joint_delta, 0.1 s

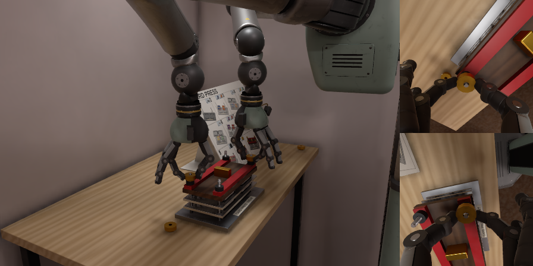R joints 98 -3 -113 123 -66 -5 41, 293 35 919, 0 0 -100, -99 15 0, 21, tips 0 -20 144, 23 78 145, 0 18 145, -23 77 145. L joints 105 47 -127 131 -64 -8 -157, 375 228 922, 0 0 -100, -83 -56 0, 21, tips 0 20 144, 23 -79 145, 0 -19 146, -23 -78 145. Torso joints 795. Base. Camera -41 919 1250, 47 -84 -27, -87 -48 -2

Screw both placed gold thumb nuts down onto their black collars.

R497507501508496497535485t500527486i500500500m500463479r500500500 L500499500499500500497485t500473487i500500500m500542475r500500500 B500500500
